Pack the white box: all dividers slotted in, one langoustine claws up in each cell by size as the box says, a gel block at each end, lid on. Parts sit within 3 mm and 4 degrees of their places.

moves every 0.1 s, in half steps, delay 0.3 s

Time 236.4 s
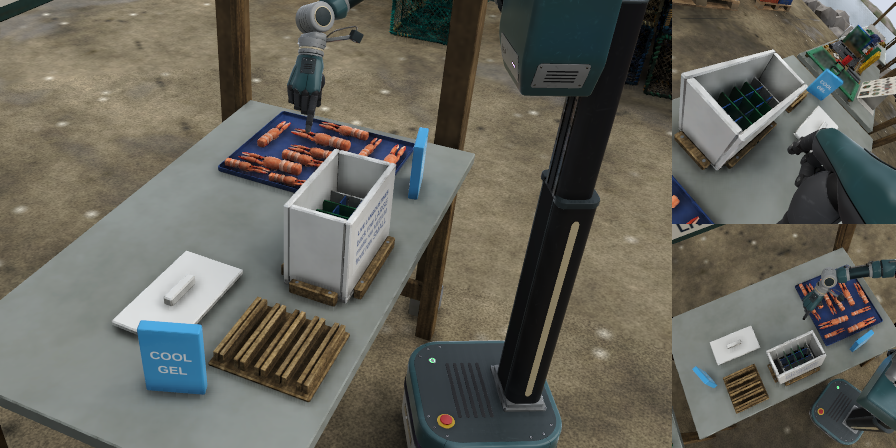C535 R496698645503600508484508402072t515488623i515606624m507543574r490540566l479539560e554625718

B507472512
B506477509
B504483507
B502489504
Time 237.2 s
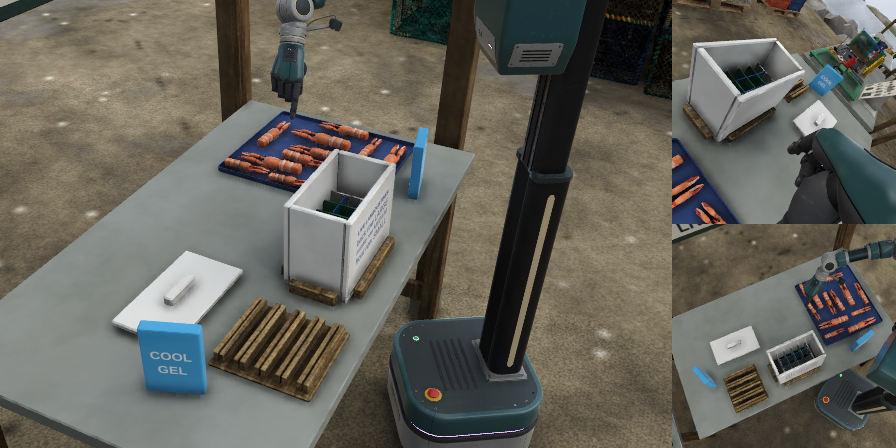C535 R487698658502600508490508401072t515488623i515606624m507543574r490540566l479539560e542625733

hold
hold
hold
hold
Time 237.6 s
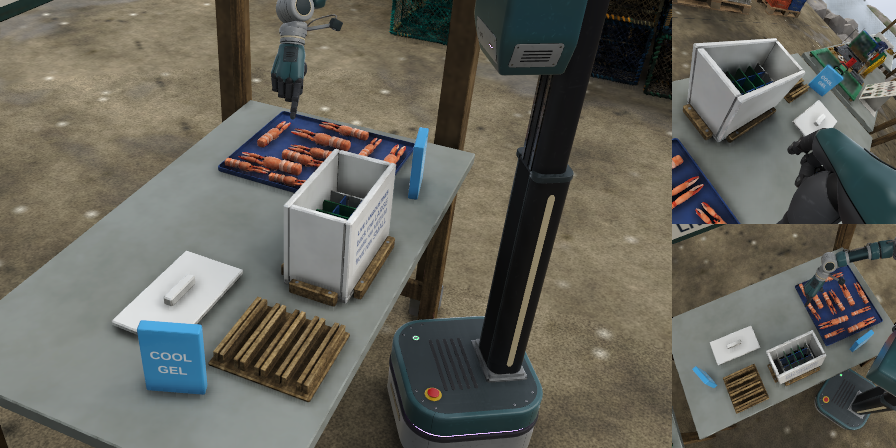C535 R487698658502600508490508401072t515488623i515606624m507543574r490540566l479539560e542625733

hold
Re495490497
Re494476499
Re490466497
Re488470493
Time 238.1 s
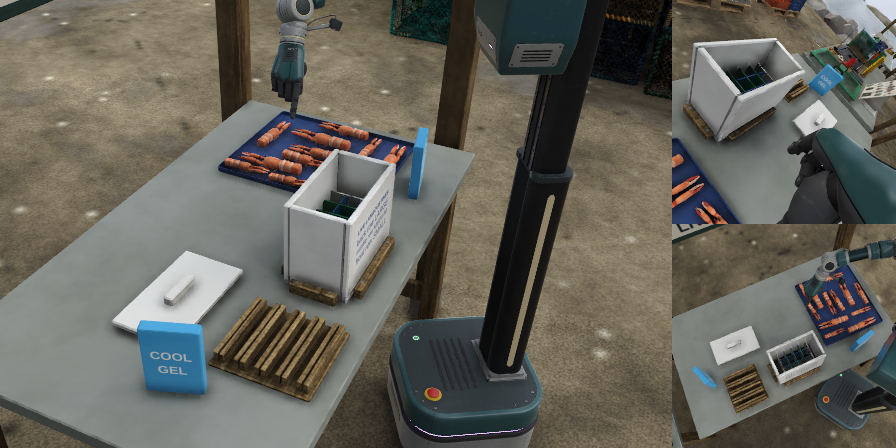C535 R487698658502600508490508401072t515488623i515606624m507543574r490540566l479539560e542624733

R502498497e490468494
Re493476496
hold
hold
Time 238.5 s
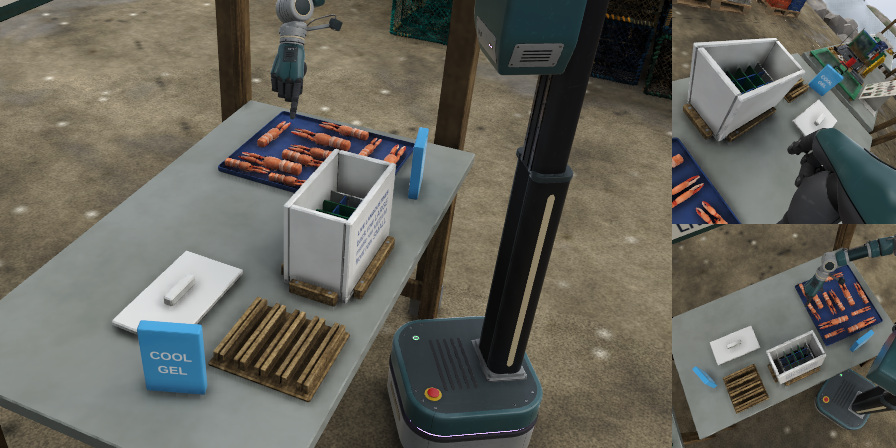C535 R487698658502600508490508401072t515488623i515606624m507543574r490540566l479539560e540618732

hold
R505512498500502500500t500508501i500496501
R505530498497504501500t500514502i500490502
R509558500497506501500t500515501i500488501
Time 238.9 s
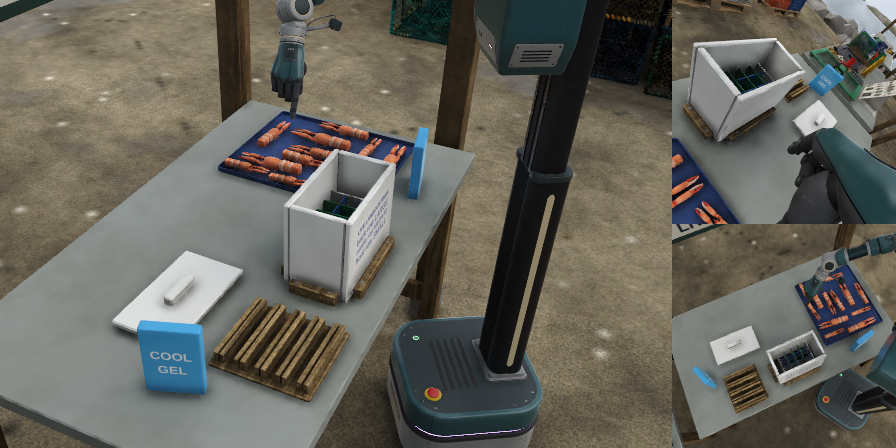C535 R487698658502600508490508401072t515488623i515606624m507543574r490540566l479539560e539616731

R510582503496510503500t500512500i500487500e495532493
R514604503495512502500t500510500i500489500e496542491
R514616503494514503500t500511500i500488500e499554490
R516620504494516503500t500512500i500487500e501568487
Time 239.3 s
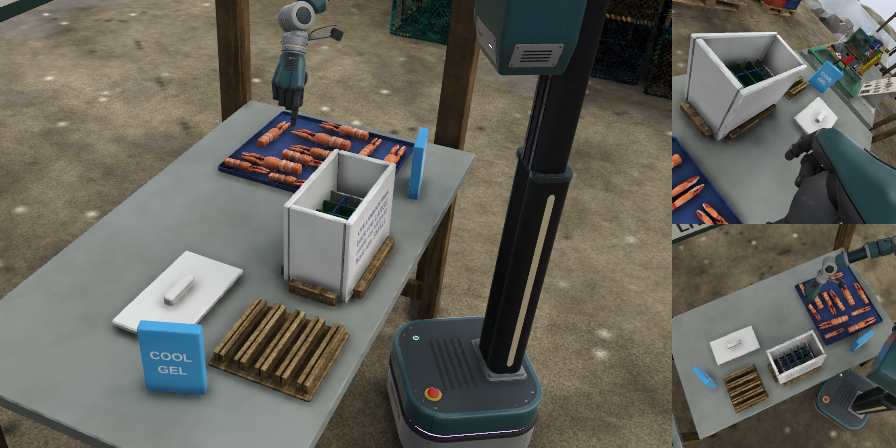C535 R488708658502600506486507401048t515505625i515591625m507543574r490540566l479539560e539620731

R514618503494516503500t500510500i500488500e501572482
R512610502495512504500t500509500i500488500e503574479
R511600501496508503500t500508500i500495500e507570479
R506572501499506502500t500503500i500496500e507556483
